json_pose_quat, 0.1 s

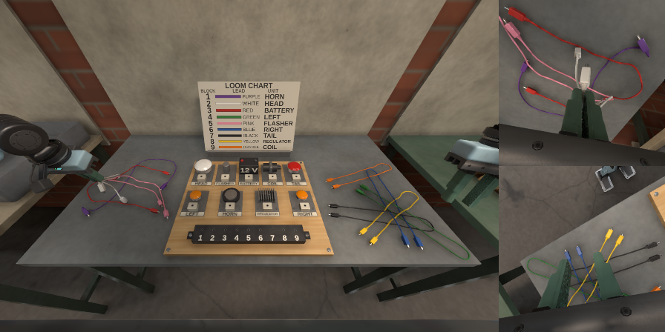R 395 -466 233, -28 8 -96, 30 96 0, 30. L 528 479 150, 28 1 -96, -2 100 0, 3. Base. Head 0 45. Camera 183 0 543, 71 0 -70, 0 -100 0
{"right": {"position": [0.395, -0.466, 0.233], "rotation": [0.147, -0.148, -0.978, -0.020], "gripper": 0.030}, "left": {"position": [0.528, 0.479, 0.150], "rotation": [0.144, -0.011, 0.990, 0.002], "gripper": 0.003}, "base": [0.000, 0.000, 0.000], "head": [0.000, 0.778]}

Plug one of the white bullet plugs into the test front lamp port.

{"left": {"position": [0.495, 0.477, 0.112], "rotation": [0.101, -0.011, 0.995, -0.002], "gripper": 0.000}}
